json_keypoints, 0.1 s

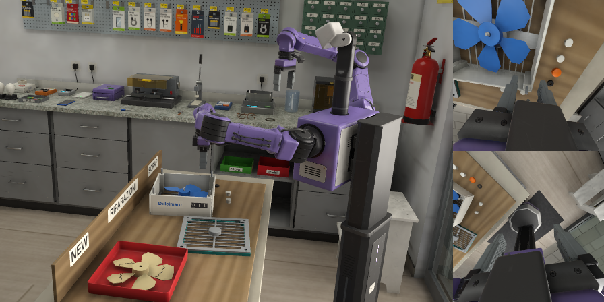R 408 -119 450, 0 0 -100, 0 -100 0, 94. L 521 258 150, 0 0 -100, 65 -76 0, 40. Base. Camera -708 1564 787, 62 -73 -31, -75 -66 5
{"right": {"points": [407.6, -118.8, 569.9, 407.6, -61.9, 449.8, 407.6, -175.9, 450.0]}, "left": {"points": [521.4, 257.7, 269.8, 540.5, 235.3, 149.7, 501.8, 280.8, 150.0]}, "base": [0.0, 0.0, 0.000]}

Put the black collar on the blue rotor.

{"right": {"points": [407.5, -119.0, 570.1, 407.6, -62.0, 450.1, 407.6, -176.0, 450.1]}, "left": {"points": [528.8, 197.4, 264.4, 548.2, 174.5, 144.4, 509.5, 220.1, 144.4]}}
